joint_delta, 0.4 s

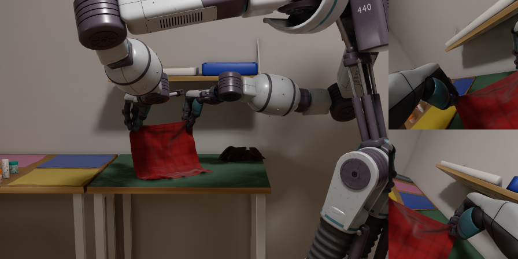R joints 44 33 -58 116 -17 -78 77, 685 -65 936, 48 0 -88, 86 -20 47, 0, tips 20 48 154, 31 61 154, 6 62 155. L joints 91 54 -110 114 -7 -47 107, 720 159 945, 44 -17 -88, -88 10 -46, 0, tips 22 -48 154, 30 -66 156, 6 -60 154. Torso joints 540. Base. Camera -784 1398 1202, 69 -71 -14, -72 -70 -1

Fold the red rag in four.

R499500500498498502501500t504521493i498487495m501495497 L498498501498498500501500t502479492i499515494m500505497 B500500500
